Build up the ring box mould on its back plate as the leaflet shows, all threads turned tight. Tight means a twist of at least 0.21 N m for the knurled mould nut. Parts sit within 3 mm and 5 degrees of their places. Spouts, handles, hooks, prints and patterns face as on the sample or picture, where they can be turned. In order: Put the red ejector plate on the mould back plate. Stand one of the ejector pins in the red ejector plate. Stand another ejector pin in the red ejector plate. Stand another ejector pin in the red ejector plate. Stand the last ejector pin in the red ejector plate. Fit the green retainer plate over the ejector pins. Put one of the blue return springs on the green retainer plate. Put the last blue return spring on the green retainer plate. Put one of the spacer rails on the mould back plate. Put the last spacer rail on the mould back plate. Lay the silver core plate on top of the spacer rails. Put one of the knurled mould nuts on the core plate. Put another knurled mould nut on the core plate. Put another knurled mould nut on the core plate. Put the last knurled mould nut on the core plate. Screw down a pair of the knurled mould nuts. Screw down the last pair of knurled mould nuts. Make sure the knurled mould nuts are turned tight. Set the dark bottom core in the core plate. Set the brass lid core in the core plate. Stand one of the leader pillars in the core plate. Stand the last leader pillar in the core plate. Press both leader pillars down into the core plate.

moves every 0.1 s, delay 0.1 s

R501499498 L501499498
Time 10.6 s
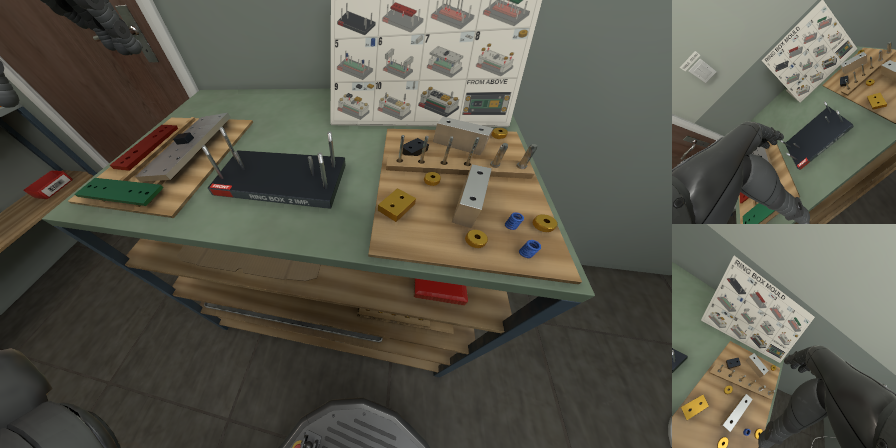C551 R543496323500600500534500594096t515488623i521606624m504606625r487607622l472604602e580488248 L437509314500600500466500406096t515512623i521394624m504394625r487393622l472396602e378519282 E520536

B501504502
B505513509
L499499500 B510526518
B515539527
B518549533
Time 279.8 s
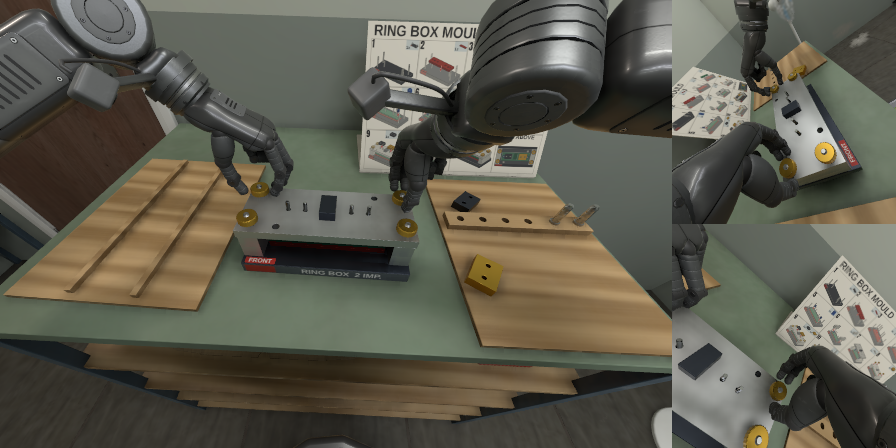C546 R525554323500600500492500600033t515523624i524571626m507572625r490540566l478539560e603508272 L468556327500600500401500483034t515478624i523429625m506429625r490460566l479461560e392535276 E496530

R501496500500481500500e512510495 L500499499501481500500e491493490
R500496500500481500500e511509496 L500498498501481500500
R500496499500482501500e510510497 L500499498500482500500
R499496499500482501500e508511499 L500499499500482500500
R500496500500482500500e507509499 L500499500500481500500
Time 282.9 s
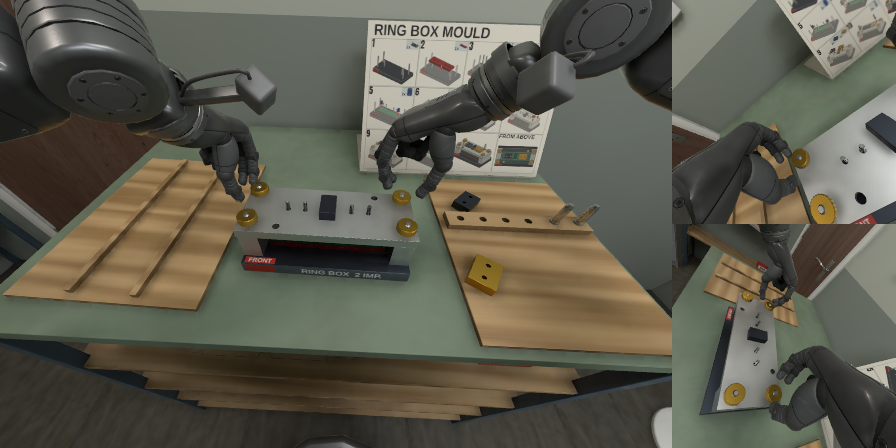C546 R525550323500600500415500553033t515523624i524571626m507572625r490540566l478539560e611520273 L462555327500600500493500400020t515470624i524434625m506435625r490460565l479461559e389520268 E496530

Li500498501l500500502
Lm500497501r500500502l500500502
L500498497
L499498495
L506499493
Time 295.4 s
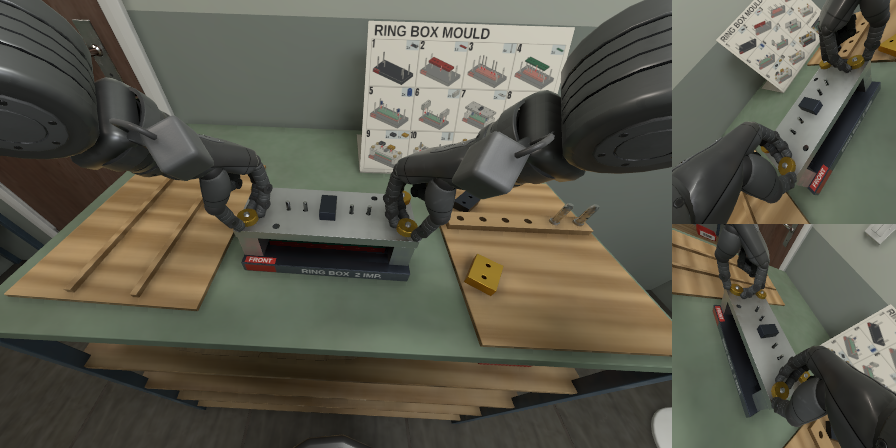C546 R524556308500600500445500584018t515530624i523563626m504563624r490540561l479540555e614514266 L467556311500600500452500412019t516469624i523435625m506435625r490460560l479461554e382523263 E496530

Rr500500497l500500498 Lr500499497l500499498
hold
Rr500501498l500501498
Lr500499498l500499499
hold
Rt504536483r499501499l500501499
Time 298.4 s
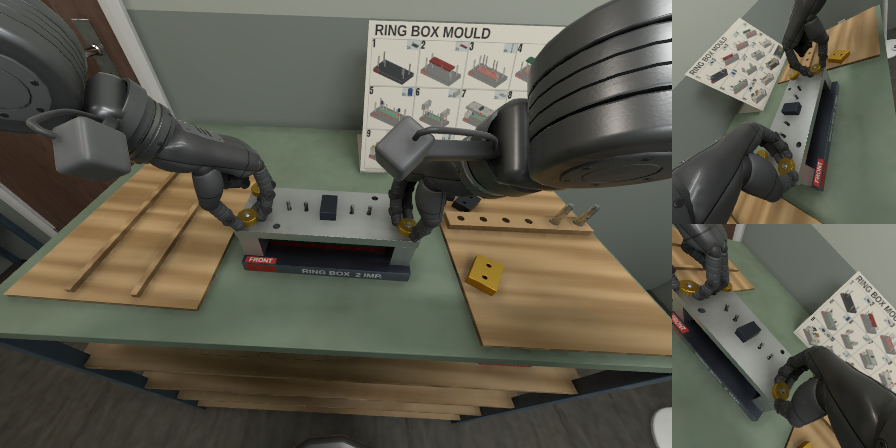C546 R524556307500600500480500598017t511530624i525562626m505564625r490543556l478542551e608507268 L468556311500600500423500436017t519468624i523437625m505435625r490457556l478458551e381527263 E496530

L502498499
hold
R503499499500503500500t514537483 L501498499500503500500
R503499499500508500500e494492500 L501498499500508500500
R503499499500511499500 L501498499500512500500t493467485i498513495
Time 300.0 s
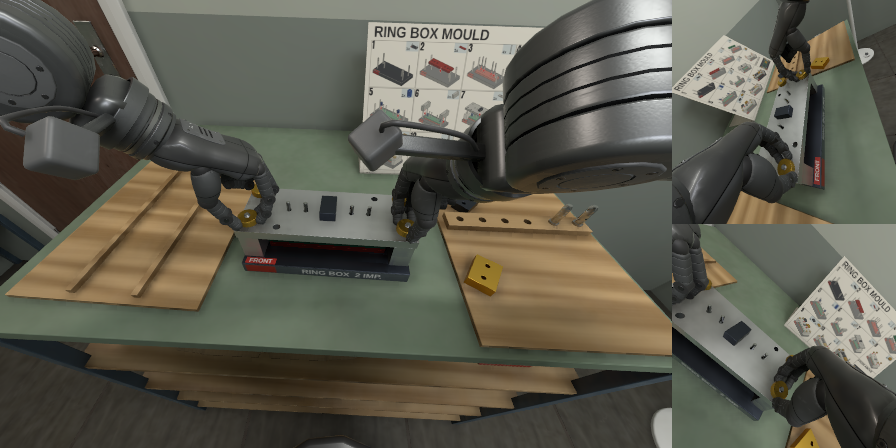C546 R524556308500600500497500600017t514531624i526563626m505563625r490543556l478542551e603504270 L468556311500600500413500450017t517469624i523438624m505435625r490457556l478458551e381530264 E496530

R500499499500513500500
R501499499500510500500
Rt516535484i494477490m500485493
R500498499500502500500
hold
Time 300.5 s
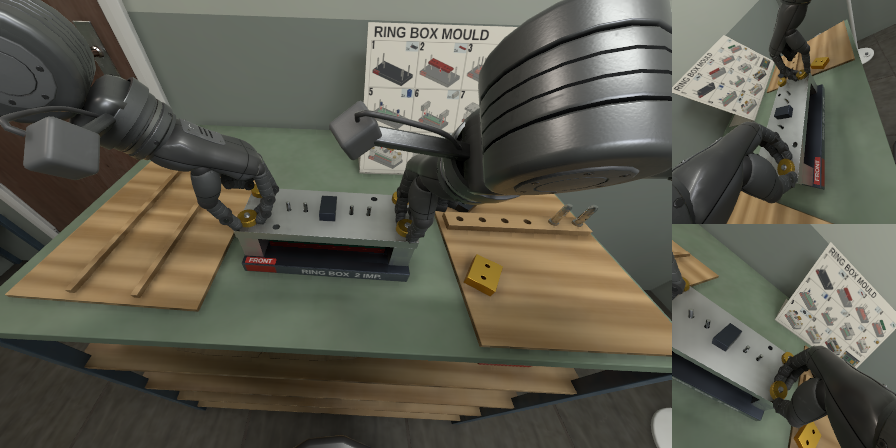C546 R524556308500600500511500599017t513530624i524564626m506561624r490543556l478542551e600502271 L468556311500600500413500450017t517469624i523438624m505435625r490457556l478458551e381530264 E496530

Rt516534484m500488494
R499499498500501500500
R499499498500504500500t516535483m499487494
R499498498500507500500
R499498499500509500500
R499499499500510500500t516536482i496474489
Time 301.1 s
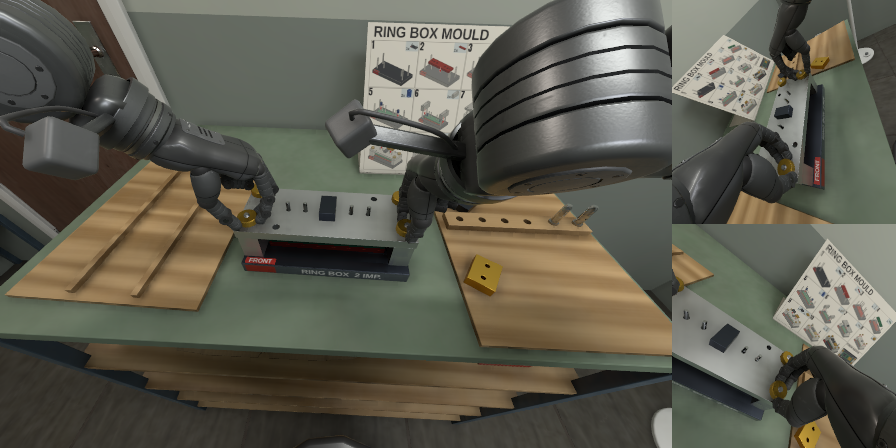C546 R524556308500600500517500599017t513531624i523564626m505561624r490543556l478542551e598501271 L468556311500600500413500450017t517469624i523438624m505435625r490457556l478458551e381530264 E496530

Lt490467484i499512496
hold
R496498499t515536482i505476491m501494497
Rt503534484i505478492m501494497 Li499507497
L498499504500501500500i500501500
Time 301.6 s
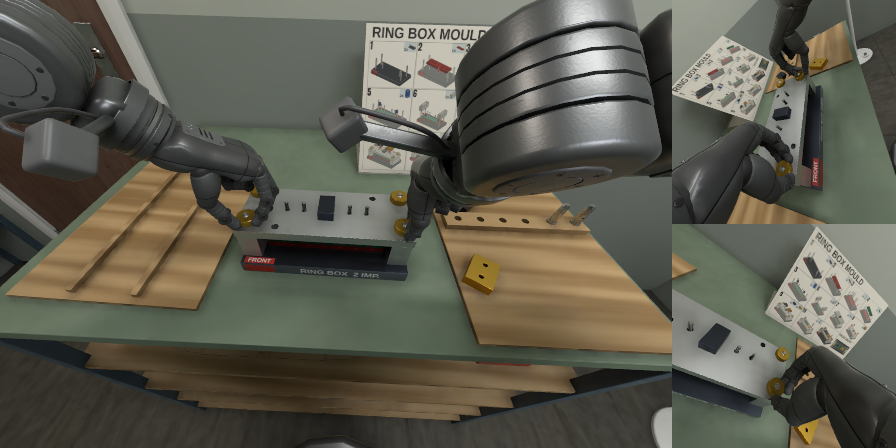C546 R525556308501600500524499597010t518533623i519565626m505551620r490543556l478542551e596500272 L467556311500600500413500450014t512469624i523445622m506435625r490457556l478458551e380530265 E496530

hold
Rt505528487i501477492m500500501
R497499500500500500500t508522490i500479492 L498500500
Lt496466484
R495499499t508523489i498477492m500494498 L498500501500500500500
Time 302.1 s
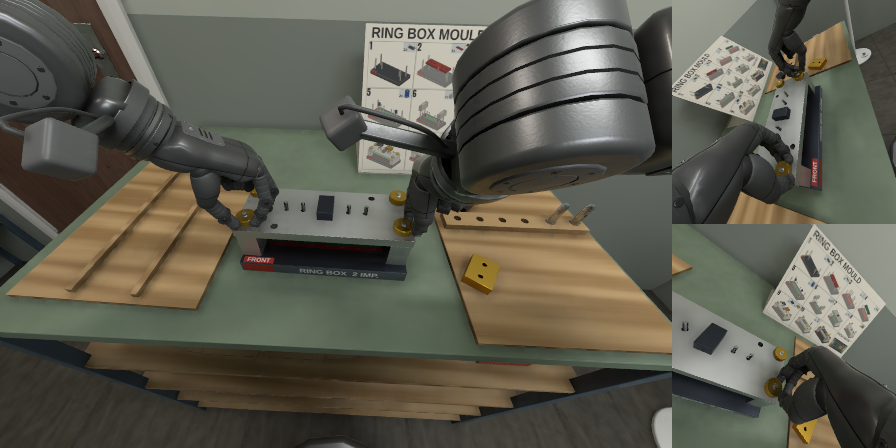C546 R526556308501600500527499596000t511544620i522561625m506553621r490543556l478542551e596500272 L467556310500600500413500451014t511469623i523445623m506434625r490457556l478458551e379530264 E496530

hold
Rt506517491m499490496 Lt498467485m499520491
Rm498489495
hold
Rt504515492 Lt499470487i500500499m499518492
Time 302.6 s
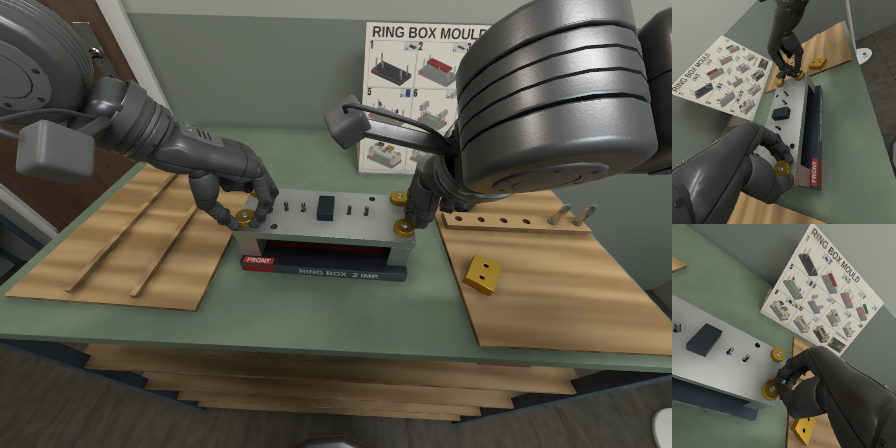C546 R527556308502600501527499596000t515551618i525558626m505554622r490543556l478542551e596500271 L467556310500600500413500450014t512469623i523445623m506434625r490457556l478458551e379530264 E496530

Rt503508495i496485494m500495497r500500501 Lt499486496i500500499m500509497
Rt502491502i498498497m501506501r500499502l500499501 Lt500501500i500500501m501500500
Rt501474506i500509500m500516504r500496506l500499504 Li500499501m500499500
Rt501469507i499513500m500517504r500498505l501498507 Lt499501499i500498500m500498500
Rt502464508i500513501m501513503r500499504 L498500499t498500499i500497500m499497500
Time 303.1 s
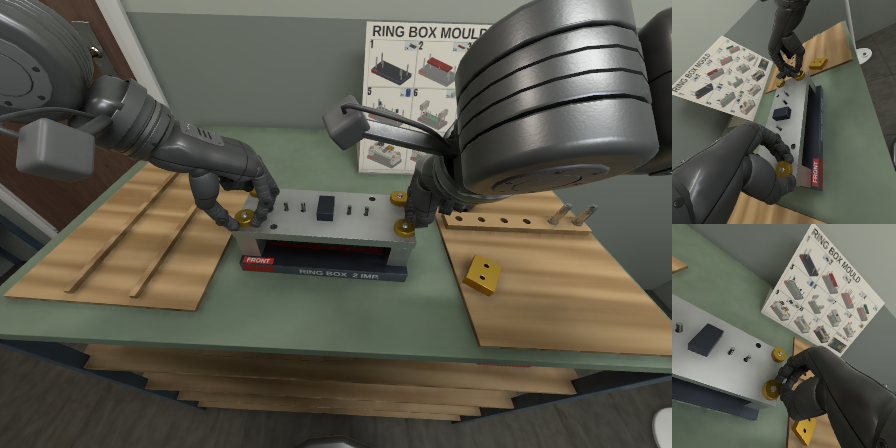C546 R526555308501600501527499596003t511548617i525566625m505567625r490540561l478540555e597499271 L467556310500600500413500451019t513472624i524443623m507433625r490457556l478458551e380530264 E496530

Rt506462507i499507500m501505500r500500502 Lt498502499i500496500m500496500
Rt508465505i500501500r500500502l500500502 Lt500507501i500489502m500493500r500500503l500502504
Rt502494501r500500502 Lt502506501i500486502m500493500r500501504l500501503
Rt499508500i500499500r500500502 Lt503504501i500486502m500493500r500502507l501502506
Rt498513500r500500502 Li500495500r500501504l501500503
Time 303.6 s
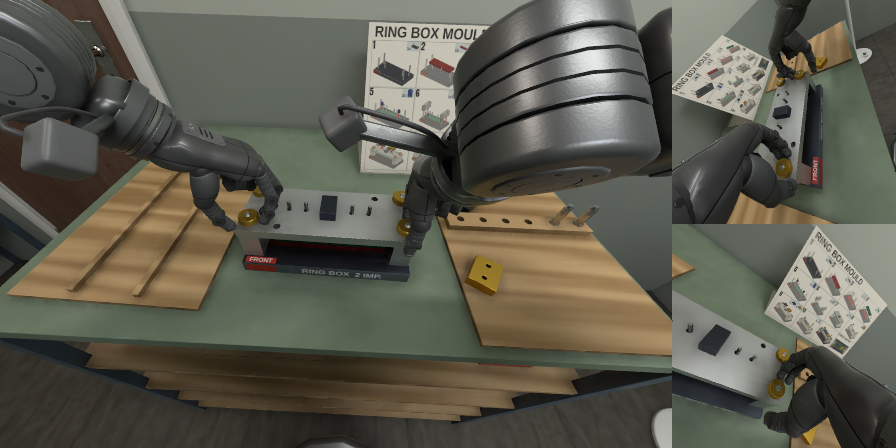C546 R526556307501600500526499597043t517514625i524571626m506572625r490540564l478539559e597499271 L468556310500600500413500451036t514478624i524429625m506425625r490459560l478460554e381530264 E496530

Rr500500502 Li500498500r500500504l500500503
Rt499504500 Lm500501500r500500502l500500502
Li500500501m500502501r500500502
Lm500503501r500500502
Li500500501r500500502l501500501
hold
Li500501500m500502500r500501501
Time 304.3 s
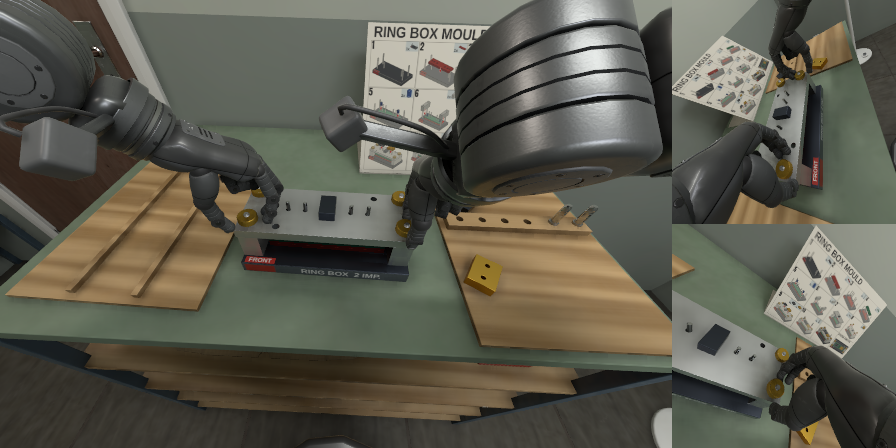C546 R526556307501600500525499597034t515522625i524571626m506572625r490540566l478539559e597499271 L468556310500600500413500451036t515478624i523428626m506426626r490460566l479460559e381530264 E496530

Ll500501501
hold
R501499499500499501500
R502499498 Li501501500
hold
Lm500500499
Li500500499m500499499
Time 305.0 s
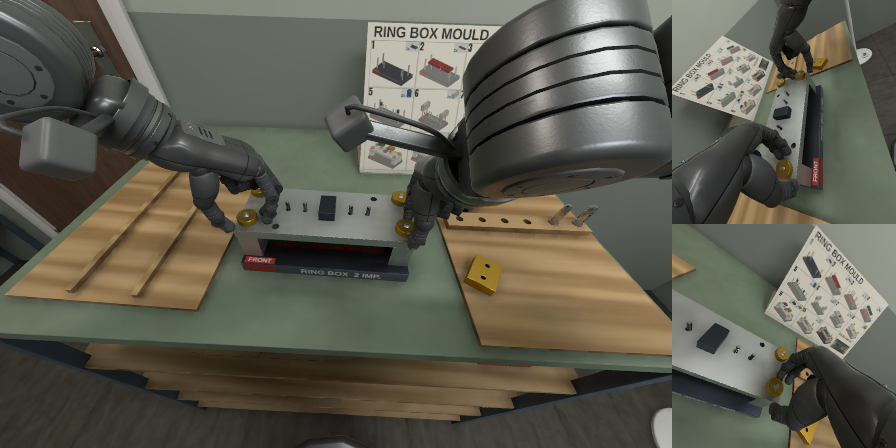C546 R526556307500600500525500597034t515522625i524571626m506572625r490540566l479539559e598500271 L468556310500600500413500451036t515478624i524428625m506426625r490460566l478461560e381530264 E496530

hold
R499499500500498500500 L500499499500499500500m500501500
R495498501500495500500 L500497501500496500500m500502501
R493498501500491500500 L500495502500491500500
R494498500500486500500 L500494501500487500500
R497499499500483500500 L500493500501484500500m500501500
R499499499500482500500 L500493500501482500500i500500501
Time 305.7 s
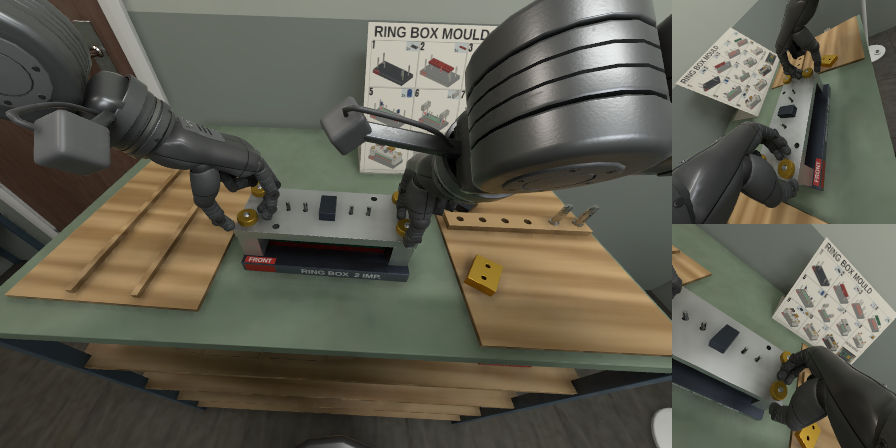C546 R524556308500600500510500600034t515522625i524571626m506572625r490540566l479539559e601503271 L468555311500600499420500440035t515478624i524428625m506428626r490460566l478461560e381528263 E496530

R499499500500482500500 L500493499500481500500
R499499500500481501500 L500494499500481500500
R499499500500481501500e514512495 L500494500500482500500e505486499
R499498500500481501500 L500494500500483500500
R498498500500482500500 L500493499500484500500
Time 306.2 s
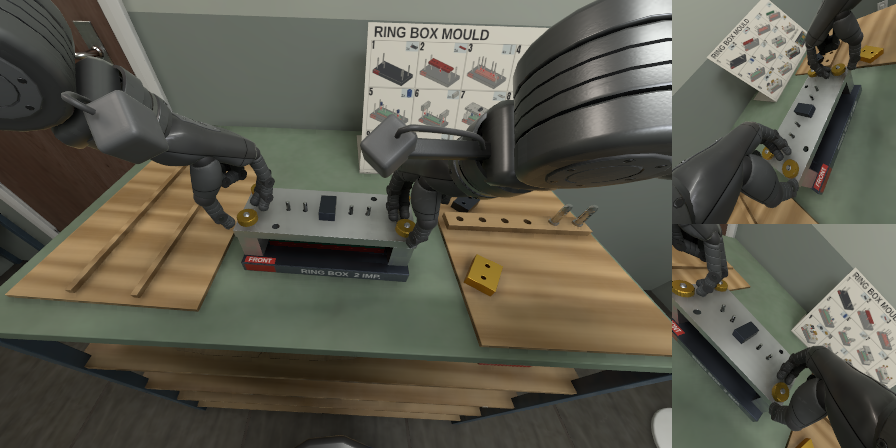C546 R523556308500600500478500597034t515522625i524571626m506572625r490540566l479539559e608509269 L467552312500600500444500417035t515478624i524428626m506429626r490460566l478461560e382522262 E496530

R498499499500482500500 L500495499500486501500
R498499499500482500500 L500496500500490500500
R498499500500482500500 L500498500500495500500
R498499499500483500500 L500498499
R499499499500486501500
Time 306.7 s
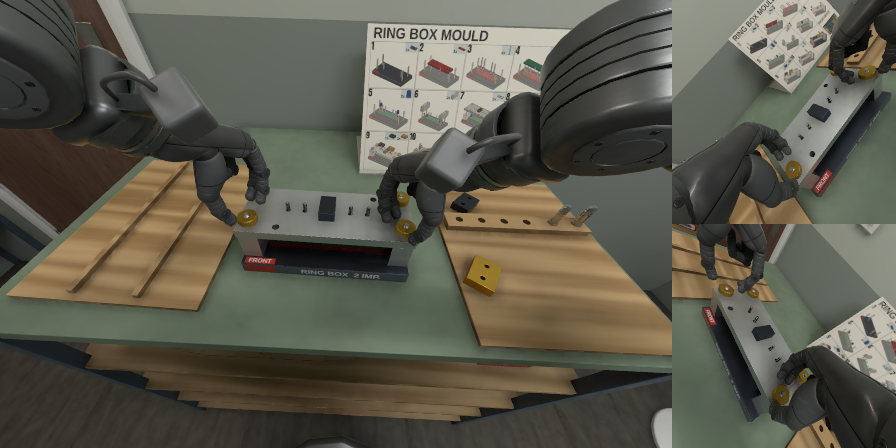C546 R522556308501600500448501586034t515522625i524571626m506572625r490540566l479539559e612515269 L467551312500600500459500409035t515478624i524428626m506429626r490460566l478461560e384519263 E496530

R499499499500490501500
hold
R500499499501498500500
hold
hold
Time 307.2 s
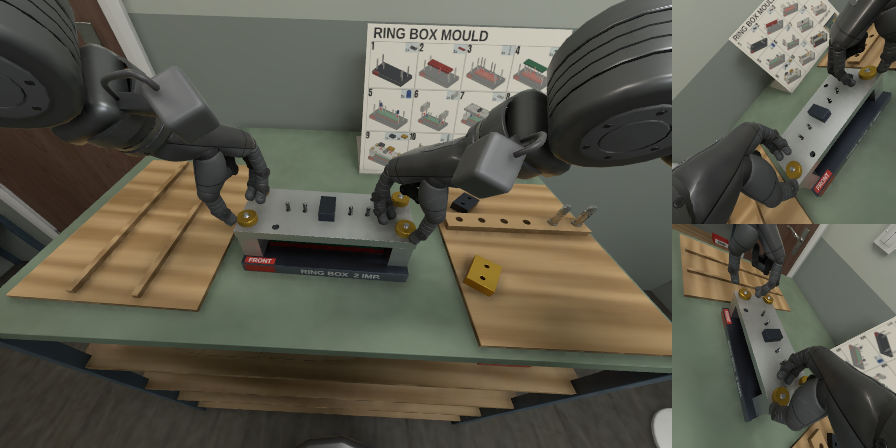C546 R522556308500600500438499579035t515522625i524571626m506572625r490540566l479539559e613517269 L467551312500600500459500409035t515478624i524428626m506429626r490460566l478461560e384519263 E496530

hold
hold
L499500499
hold
Rt500501500 L499500499
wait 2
R503500499499500500500i500498500m500499500
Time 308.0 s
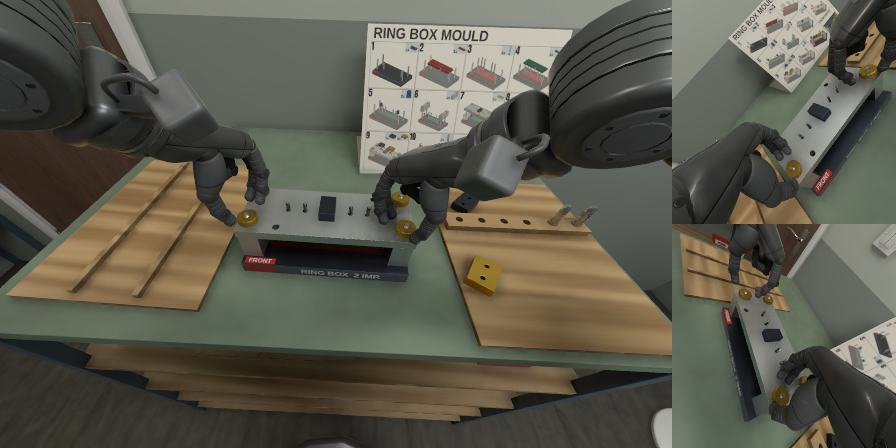C546 R522556308500600500438499579034t515522625i524571626m506572625r490540566l479539559e613517269 L467551312500600500459500409035t515478624i524428626m506429626r490460566l478461560e384519263 E496530

R506500498499500499500i500493500m500493500
R506500498i500488500m500488500
Rt500502500i500496500m500497500
Rt500513497i499497498m500498498r500500499l500500499
Rt502526493i498491496m500493495r500500497l500500497
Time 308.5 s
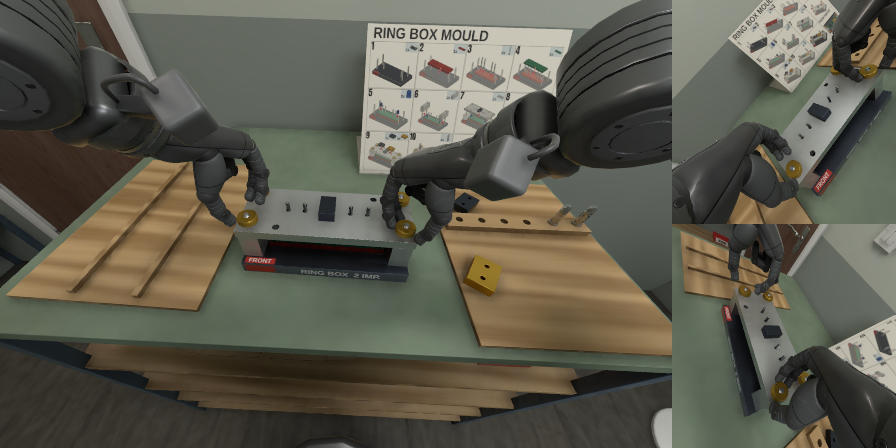C546 R523556308500600500438501579026t515524625i524565626m506565626r490540566l479539559e614518268 L467551312500600500459500409035t515478624i524428626m506429626r490460566l478461560e384519263 E496530

Rt504535486i497485494m500486493l501500497
Rt503526491i498488496m500489496r500500497
Rt503524491r500500497l501501498
Rt503527489i498486495m499488495l501500498
Rt504531487i498484494m499486494r500500497l500500498
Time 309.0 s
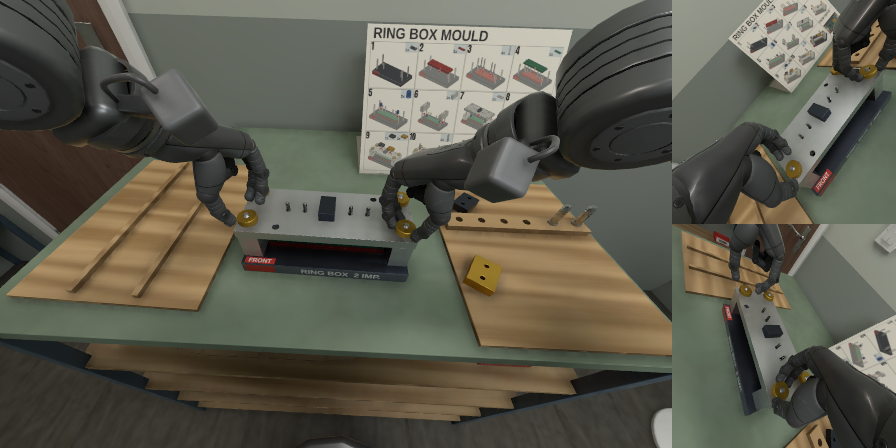C546 R523556308501600499438501579019t515530624i524564625m506565624r490540562l479540556e614518268 L467551312500600500459500409035t515478624i524428626m506429626r490460566l478461560e384519263 E496530

Rt504532486i498483494m499485493r500500497l500500498
Rl500500498
Rt505532486r500501497l500501498
hold
hold
R500498500500507500500m500486494r499501499l500501499e499493498
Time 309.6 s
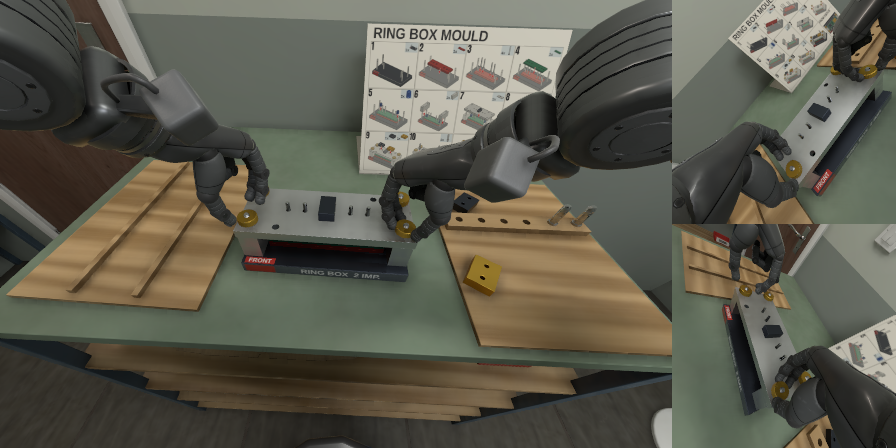C546 R523556308501600499438501579018t515530624i525563625m505564624r490541557l479541552e614518268 L467551312500600500459500409035t515478624i524428626m506429626r490460566l478461560e384519263 E496530

R501498500500513500500
R501498500501516500500
R501499500501516500500i496484494r500502499
R501499500500517500500
R501498500500516500500
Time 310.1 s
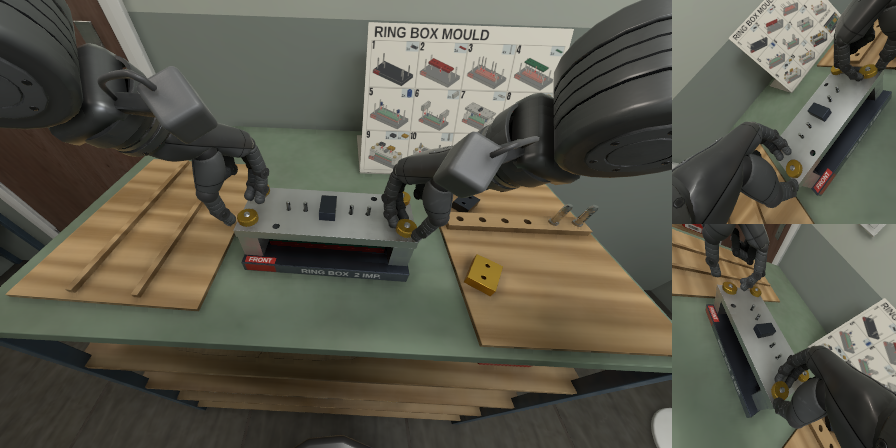C546 R524556308500600500456500590018t512531623i525563625m505564624r490542556l478542551e611513268 L467551312500600500459500409035t515478624i524428626m506429626r490460566l478461560e384519263 E496530

R501498500500511500500t510532486
hold
hold
hold
R501499500500507499500t511532486i496483494
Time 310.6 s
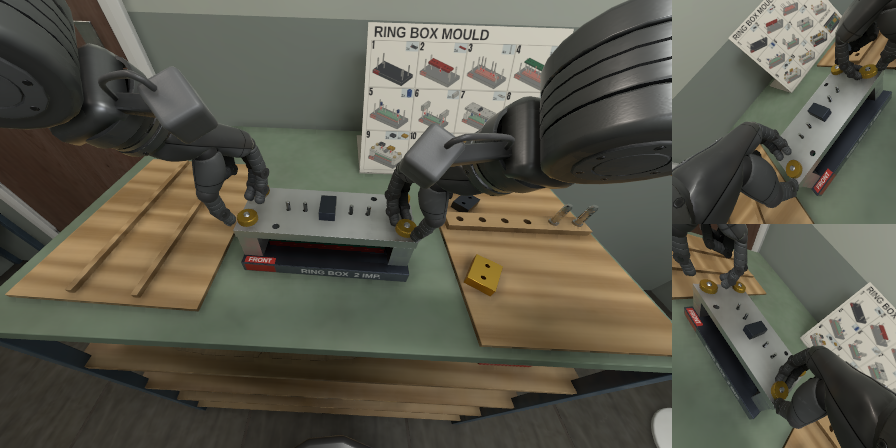C546 R524556308500600499467501594018t512531623i525564625m505564624r490543556l478542551e610512268 L467551312500600500459500409035t515478624i524428626m506429626r490460566l478461560e384519263 E496530

R501499500500514499500
R501499500500517500500e487485502
R501499499500516500500
R502499499500511500500
Rt511532485
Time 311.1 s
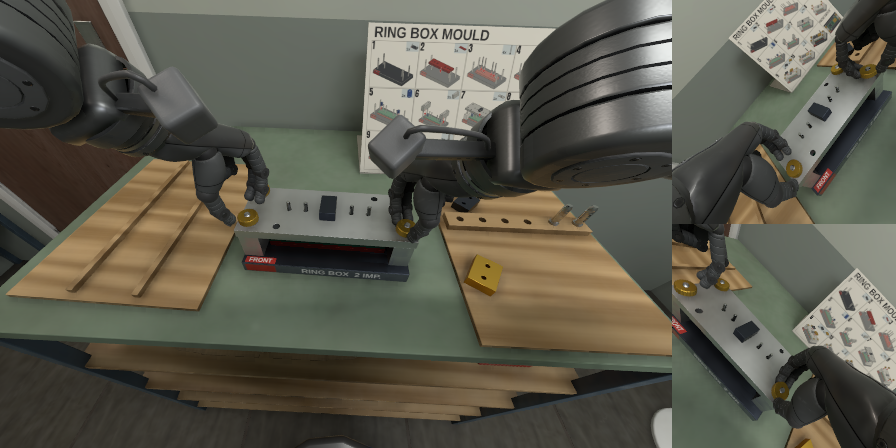C546 R523556308500600499487501599018t512531623i523563625m505564624r490543556l478542551e605506270 L467551312500600500459500409035t515478624i524428626m506429626r490460566l478461560e384519263 E496530

hold
hold
R502499500500507499500t513532485
R502499499500511499500
R502499499500509500500
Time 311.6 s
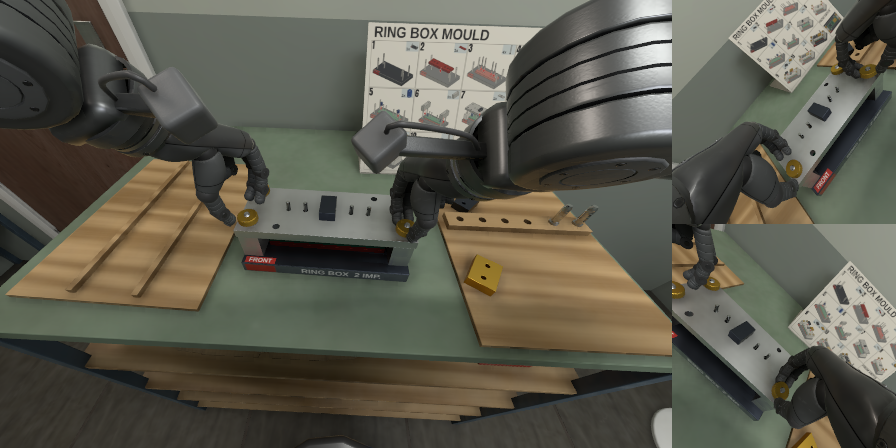C546 R523556308500600500496500600018t512531623i524564625m506565624r490543556l478542551e603505270 L467551312500600500459500409035t515478624i524428626m506429626r490460566l478461560e384519263 E496530

R502499499500505500500
hold
hold
hold
R501499499500500500500t514532485i497483493m500485493
hold
